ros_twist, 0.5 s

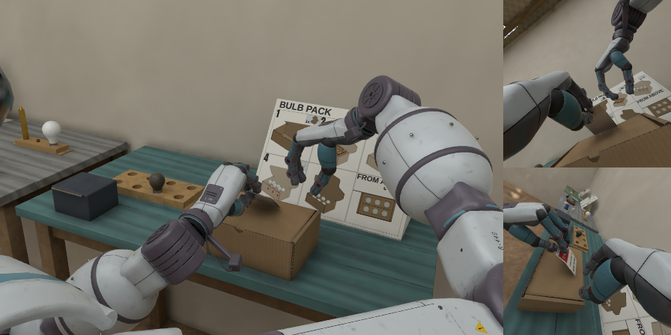R 840 -132 176, 5 16 -99, 25 95 17, 29, tips 22 33 154, 30 82 155, 6 82 154. L 760 -37 160, 91 6 -42, -41 -7 -91, 0, tips 22 -49 152, 34 -64 154, 9 -66 154. Base. Camera 23 -446 561, 81 45 -38, 49 -87 3

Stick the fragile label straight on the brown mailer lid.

right_twist: {linear: {x: -0.035, y: 0.142, z: -0.063}, angular: {x: -0.25, y: 0.03, z: 0.31}}
right_gripper: {position: 0.028}
right_thumb: {thumb_x: 0.000, thumb_y: 0.000, thumb_z: 0.000}
right_index: {index_x: 0.000, index_y: 0.000, index_z: 0.000}
right_middle: {middle_x: 0.000, middle_y: 0.000, middle_z: 0.000}
left_twist: {linear: {x: -0.003, y: -0.002, z: -0.042}, angular: {x: -0.05, y: 0.17, z: 0.02}}
left_gripper: {position: 0.000}
left_thumb: {thumb_x: 0.000, thumb_y: 0.000, thumb_z: 0.000}
left_index: {index_x: 0.000, index_y: 0.000, index_z: 0.000}
left_middle: {middle_x: 0.000, middle_y: 0.000, middle_z: 0.000}
cmd_vel: {linear: {x: 0.000, y: 0.000}, angular: {z: 0.000}}
